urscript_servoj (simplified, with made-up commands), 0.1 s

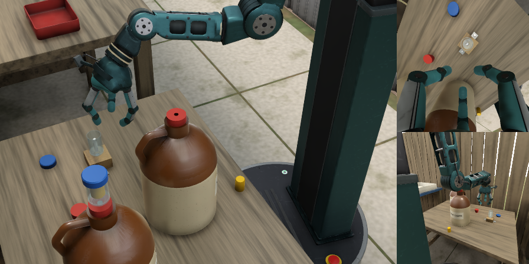R joints 7 4 94 22 -54 147, 500 -12 192, 15 2 -99, -93 -33 -14, 51, tips 0 -34 152, 29 17 152, -29 17 152. Torso joints 713. Base. Camera 554 992 1016, -19 -72 -67, -96 27 -1
servoj([0.1215, 0.0698, 1.6356, 0.3892, -0.9466, 2.5679])
rq_move(167)
set_thumb([0.000, -0.034, 0.152])
set_index([0.029, 0.017, 0.152])
set_middle([-0.029, 0.017, 0.152])
set_torso([0.713])
set_base([0.000, 0.000, 0.0000])

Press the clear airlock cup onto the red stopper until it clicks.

servoj([0.1460, 0.2267, 1.3261, 0.3149, -0.8546, 2.6558])
rq_move(166)
set_middle([-0.030, 0.017, 0.153])
set_base([0.000, 0.000, 0.0006])
